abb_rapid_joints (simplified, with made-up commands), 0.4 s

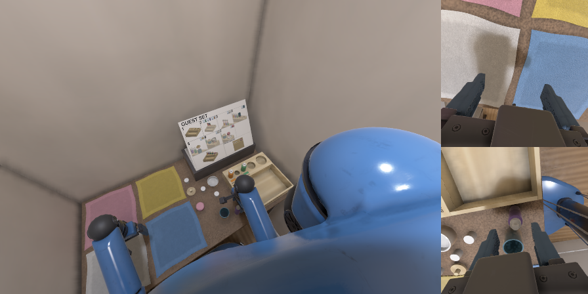R joints 8 -24 131 0 -107 81, 278 -245 122, 0 0 -100, -100 -1 0, 55. L joints 4 -8 119 0 -111 -4, 377 237 127, 0 0 -100, 1 -100 0, 94. Torso joints 790. Base. Camera 97 -37 891, 55 -31 -78, -49 -87 0
T_ROB_R: MoveAbsJ [8.3,-24.2,131.1,-0.1,-107.0,81.1], v10, fine, tool0;
T_ROB_R: g_MoveTo 54.8;
T_ROB_L: MoveAbsJ [3.9,-7.7,118.9,-0.1,-111.2,-3.5], v10, fine, tool0;
T_ROB_L: g_MoveTo 94.0;
Set_torso [790.0];
Set_base [0.0,0.0,0.0];

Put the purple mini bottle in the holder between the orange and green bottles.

T_ROB_R: MoveAbsJ [7.8,-25.2,122.2,-0.1,-97.1,82.1], v150, fine, tool0;
T_ROB_R: g_MoveTo 49.8;
Set_base [0.0,0.1,0.0];
